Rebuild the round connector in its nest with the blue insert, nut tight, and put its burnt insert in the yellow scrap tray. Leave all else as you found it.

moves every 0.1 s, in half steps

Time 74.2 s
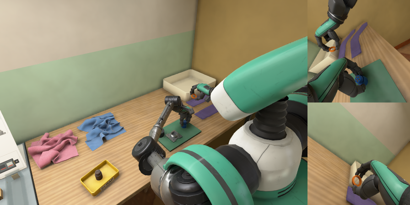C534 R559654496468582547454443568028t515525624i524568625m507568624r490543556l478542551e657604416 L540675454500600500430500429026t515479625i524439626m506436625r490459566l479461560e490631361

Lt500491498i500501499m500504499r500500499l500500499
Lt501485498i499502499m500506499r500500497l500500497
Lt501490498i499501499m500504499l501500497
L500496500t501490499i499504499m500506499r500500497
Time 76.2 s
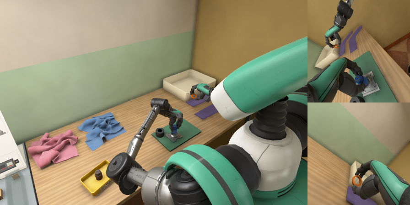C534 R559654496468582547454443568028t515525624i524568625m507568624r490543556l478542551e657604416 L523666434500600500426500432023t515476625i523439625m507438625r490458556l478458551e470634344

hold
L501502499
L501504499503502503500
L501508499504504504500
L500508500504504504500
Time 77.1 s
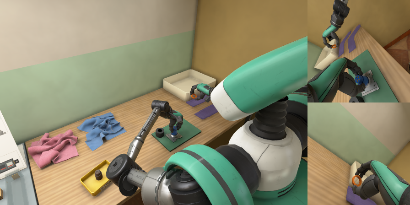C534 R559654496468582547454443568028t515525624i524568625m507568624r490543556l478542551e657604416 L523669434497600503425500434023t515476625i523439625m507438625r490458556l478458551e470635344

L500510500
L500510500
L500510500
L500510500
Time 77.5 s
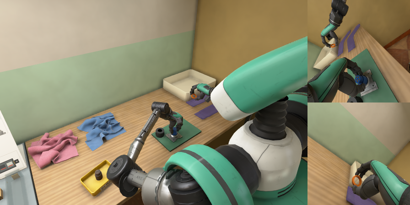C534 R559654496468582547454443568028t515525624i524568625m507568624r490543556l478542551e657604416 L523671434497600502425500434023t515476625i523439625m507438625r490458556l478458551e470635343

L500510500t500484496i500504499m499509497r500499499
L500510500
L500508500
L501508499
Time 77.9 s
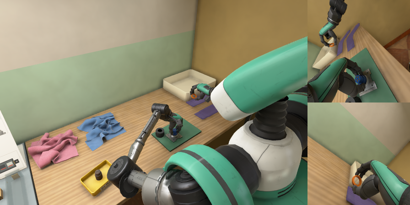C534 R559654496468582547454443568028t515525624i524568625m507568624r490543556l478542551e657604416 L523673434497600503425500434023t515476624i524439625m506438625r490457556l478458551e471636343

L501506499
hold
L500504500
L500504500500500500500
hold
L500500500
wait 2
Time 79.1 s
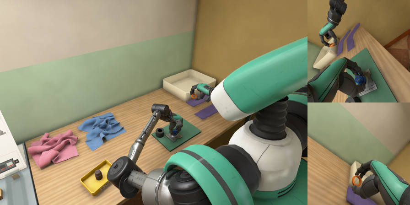C534 R559654496468582547454443568028t515525625i524568625m506568625r490543556l478542551e657604416 L523673434497600503425500434023t515476624i524439625m506438625r490457556l478458551e471636343

hold
Lt499485496
L500502500t500493499i499502500m500504499
L500504500t500501500i500499500m500500501
Lm500499500
Lt500501500i500498500m500498500
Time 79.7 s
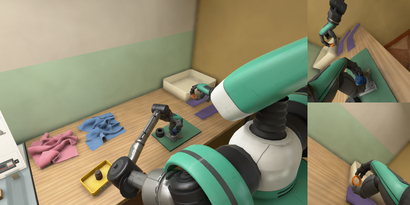C534 R559654496468582547454443568028t515525625i524568625m506568625r490543556l478542551e657604416 L523673434497600503425500434025t515479625i524439625m506438625r490457556l478458551e471636343

L500504500t500501500i500497500m500496500
L500500500t500502500i500496500m500495501
L500488500t500507499i500488500m500485501r500501502l500501501
R499500499 L500470500t500508499i500487500m500481500r500502506l501502505
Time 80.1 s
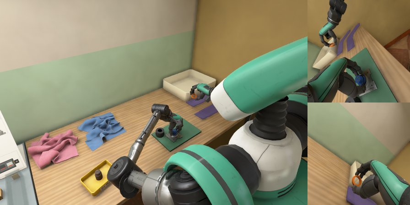C534 R559654496468582547454443568028t515525625i524568625m506568625r490543556l478542551e657604416 L523673434497600503425500434034t515482625i524433625m506432625r490457556l478458551e470636343

R492500486497496497500 L499448499t500504500m500489500r500501504l500502504
R482500470496490493500 L490436493501498499500t500499500m500498500r500501506l501501506
R471500453492484489500 L462436481509490494500r500501505
R462504439489478486500 L431446470516482490500r500501505l501500504
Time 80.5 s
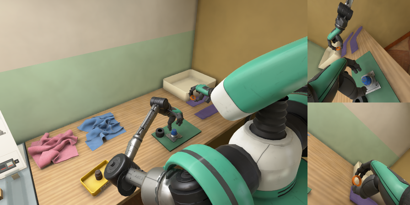C534 R556654491469585542447447567028t515525625i524568625m506568625r490543556l478542551e657604416 L521662433499600505427503432047t515485624i524423625m506422625r490460563l479461557e467633342

R451504425486474480500 L406460458520476486500r500500502l500500502
R445506413483470477500t500513497 L394470453523472486500r500500501
R441506409482468476500 L389476450524470485500
R443506408483468477500e467484524 L389476450524470485500
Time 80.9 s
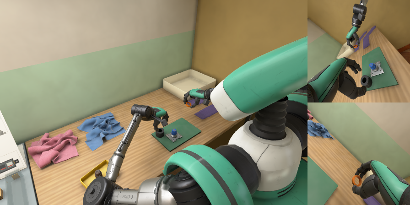C534 R545656474475593528428463559028t515525625i524568625m506568625r490543556l478542551e654601419 L501654424506597521442521421046t515484624i524423625m506423625r490460566l478461559e457635320

R443506408483468477500e460480528 L389478450523470483500
R443506408482468476500 L390478451524470482500e477474377
R441508409482468476500 L390478451526470483500
R441506409483468477500 L390476451524470485500
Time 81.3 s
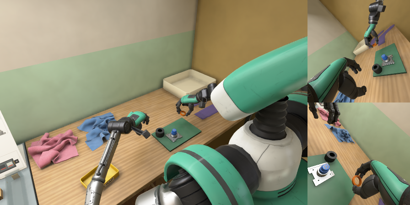C534 R534658455486598512412482544028t514525625i524568625m506568625r490543556l478542551e645597425 L478649415511591540463541417046t515484624i524423625m506423625r490460566l478461559e452630295

R444510412483470477500 L400480455523472486500
R447508420486474480500 L411484461518476487500
R458516437490482487500 L431488470516480490500
R468522453494492494500 L448490478511486492500
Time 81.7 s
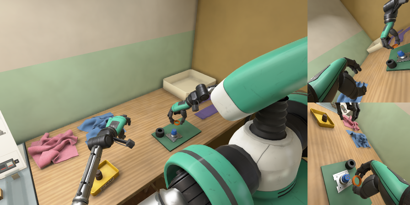C534 R524660438499600502404498528028t514525625i524568625m506568625r490543556l478542551e632596430 L460645407510584554482555418046t515484624i524423625m506423625r490460566l478461559e451622278

R480524469497498497500 L472494488507492496500
R487516482e480500506
hold
R497502497
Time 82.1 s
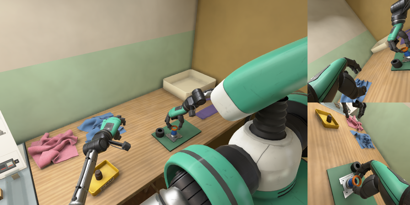C534 R521664433500600500404500527028t514525625i524568625m506568625r490543556l478542551e628597431 L456645406510582557486558420046t515484624i524423625m506423625r490460566l478461559e452620276

hold
hold
Rt502513497i498492498
R501500501
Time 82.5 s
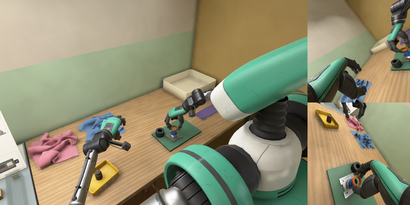C534 R521664433500600500404500528028t515525625i524568625m506568625r490543556l478542551e627597431 L456645406510582557486558420046t515484624i524423625m506423625r490460566l478461559e452620276

R501504501
R501508501
R501510501
R501508501
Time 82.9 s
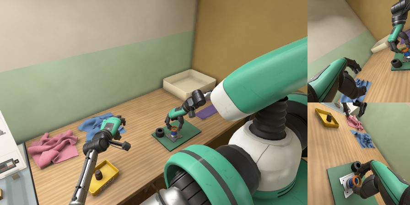C534 R521665434500600500404500528028t515525625i523568625m506568625r490543556l478542551e628597431 L456645406510582557486558420046t515484624i524423625m506423625r490460566l478461559e452620276

R501508501
R501508499
R501510499
R501510499
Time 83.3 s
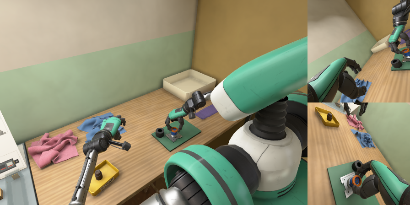C534 R521667434500600500404500528028t515525625i523568625m506568625r490543556l478542551e628598431 L457645406510582557486558420046t515484624i524423625m506423625r490460566l478461559e452620276

R500512500
R500512500
R500510500
R500508500
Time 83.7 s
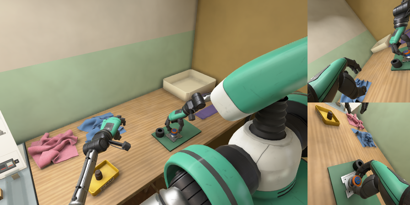C534 R521670434500600500404500528028t515525625i523568625m506568625r490543556l478542551e627599431 L456645406510582557486558420046t515484624i524423625m506423625r490460566l478461559e452620276

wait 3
Rt501507498i500496499m500497499
Rt501500500i500499500m500499500
R500500500500498500500t500499500i500501500m500501500
Rt500499500i500502500m500502500
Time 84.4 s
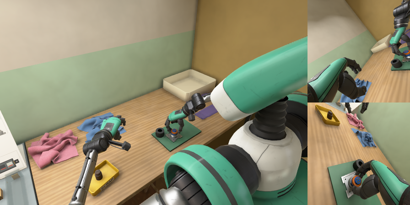C534 R521670434500600500404500527031t515524625i524569625m506569625r490543556l478542551e627600431 L456645406510582557486558420046t515484624i524423625m506423625r490460566l478461559e452620276

Rt500498500i500503500m500503500
R500496500t500498500i500503500m500503500
R500488500t500492500i500508500m500508500r500499504l500498503
R500476500t500487500i500513500m500513500l500499503
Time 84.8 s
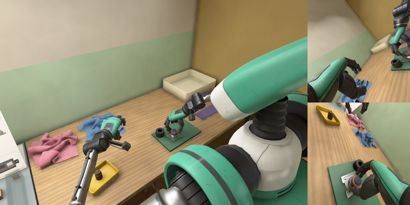C534 R521669434500600500404500527038t515520625i524574625m506573625r490543557l478542551e627599431 L456645406510582557486558420046t515484624i524423625m506423625r490460566l478461559e452620276

R497464500500494500500t500484499i500517500m500517500r500498507l501498506
R493458501500486500500t500483499i500518500m501518500l501500503
R482470504500462500500t500488500i500511500m501512500r500501503l500500503
R472490505499440499500r500500502l500500502
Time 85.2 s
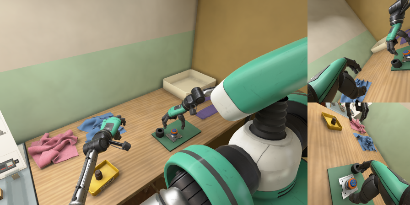C534 R520663434500600501401500515079t515501624i524594626m506594625r490541563l478540556e627597432 L457645406510582557486558420046t515484624i524423625m506423625r490460566l478461559e452620276

R465502507497424500500r500500502
R460504508499418501500
R460504505499416501500r500499501l500500501
R460502505500416500500r500499501e411530501
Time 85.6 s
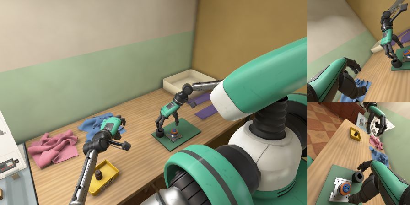C534 R512663435500600500408500462082t515499625i524595626m507595625r490541565l478540558e615602433 L457645406510582557486558419046t515484624i524423625m506423625r490460566l478461559e452620276

R460502505500416500500e397522495
R462502507499418501500l501499501e388516486
R466504505499428501500
R473502507501442501500
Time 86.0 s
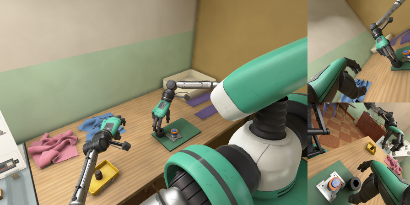C534 R504664436500600499442499419082t515499625i524595625m507595625r490540566l479539559e593606431 L456645406510582557486558419046t515484624i524423625m506423625r490460566l478461559e452620276

R480502506503458500500
R487500504501470499500
R493500501501484499500
hold
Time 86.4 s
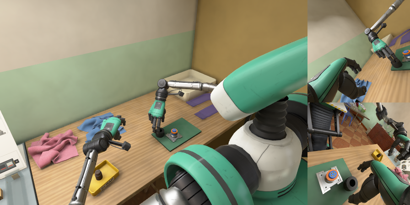C534 R501664437500600499462500407082t515499625i524595625m507595625r490540566l479539560e581607427 L456645406510582557486558420046t515484624i524423625m506423625r490460566l478461559e452620276

hold
hold
R501516501t500505500i500495500m500494500
R503534500t500510500i500489500m500488500
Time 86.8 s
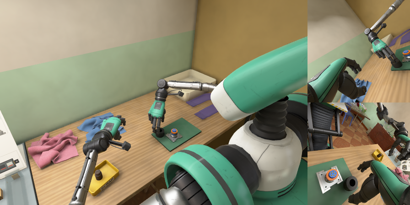C534 R501665437500600500462500407080t515500625i524594626m507594625r490540566l479539560e581607427 L457645406510582557486558420046t515484624i524423625m506423625r490460566l478461559e452620276

R503546500t500511500i500489500m500488500
R503542500t500510500i500489500m500488500
R503534500t500510500i500488500m500488500
R503522500t500510500i500489500m500489500
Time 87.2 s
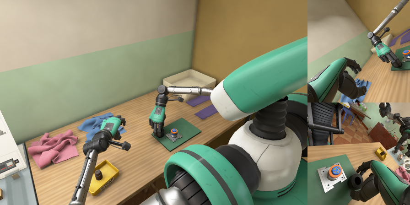C534 R502674437501600500462500407051t515513625i524579626m507578625r490540566l479539560e581611426 L456645406510582557486558419046t515484624i524423625m506423625r490460566l478461559e452620276

Rt500509500i500495500m500495500
R500502500t500504499i500497499m500498499
R500500500500498500500t502522495i499489498m499490497r500501498l500500498
Rt504538487i498481495m499481493r500500497
